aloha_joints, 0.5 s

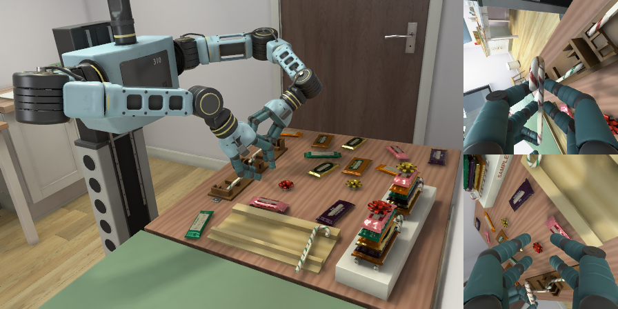R joints 108 48 -113 111 -88 43 17, 522 -85 134, 35 44 -83, -60 -58 -56, 25, tips 19 -21 131, 19 20 131, -19 21 131, -19 -21 131. L joints 94 44 -108 90 -31 75 74, 411 79 127, -49 -65 -59, 47 38 -80, 4, tips 19 10 130, 19 -9 130, -19 -10 131, -19 10 131. Torso joints 642. Base. Camera 924 -811 544, -51 76 -41, 85 52 -8
[1.638, 0.771, -1.882, 1.563, -0.543, 1.309, 1.283, 0.03, 0.019, 0.010, 0.130, 0.019, -0.009, 0.130, -0.019, -0.010, 0.131, -0.019, 0.010, 0.131, 1.879, 0.844, -1.969, 1.933, -1.542, 0.755, 0.296, 0.22, 0.019, -0.021, 0.131, 0.019, 0.020, 0.131, -0.019, 0.021, 0.131, -0.019, -0.021, 0.131, 0.642, 0.000, 0.000, 0.000]

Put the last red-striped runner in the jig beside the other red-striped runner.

[1.803, 0.886, -1.991, 1.757, -1.087, 1.502, 0.901, 0.00, 0.019, 0.004, 0.128, 0.019, 0.003, 0.125, -0.019, 0.004, 0.125, -0.019, -0.005, 0.125, 1.748, 0.508, -2.042, 1.312, -1.526, 0.890, 0.601, 0.23, 0.019, -0.021, 0.131, 0.019, 0.021, 0.131, -0.019, 0.021, 0.132, -0.019, -0.020, 0.131, 0.642, 0.000, 0.000, 0.000]
